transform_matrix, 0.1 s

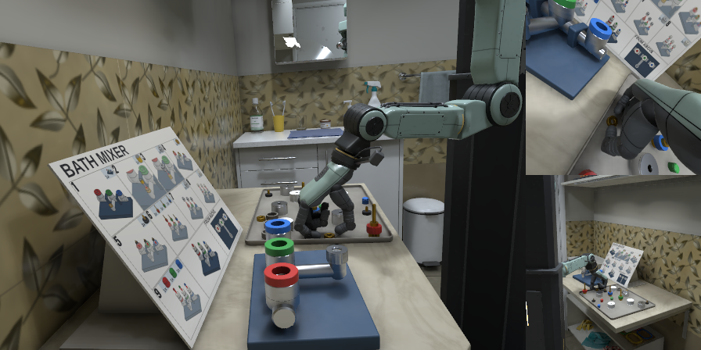R 436 -242 6, -10 12 -99, 61 -78 -15, 16, tips 22 32 129, 23 81 130, 8 52 90, -13 48 80. Base. Camera 1104 140 337, -75 -62 -23, -63 78 -7
matrix: 0.787 0.610 -0.095 0.436 0.617 -0.777 0.122 -0.242 0.001 -0.155 -0.988 0.006; gripper: 0.016; thumb: 0.022 0.032 0.129; index: 0.023 0.081 0.130; middle: 0.008 0.052 0.090; ring: -0.013 0.048 0.080
base: 0.000 0.000 0.000

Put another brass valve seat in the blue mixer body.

matrix: 0.787 0.610 -0.095 0.435 0.617 -0.777 0.122 -0.242 0.000 -0.154 -0.988 0.005; gripper: 0.015; index: 0.023 0.080 0.130; ring: -0.013 0.049 0.080
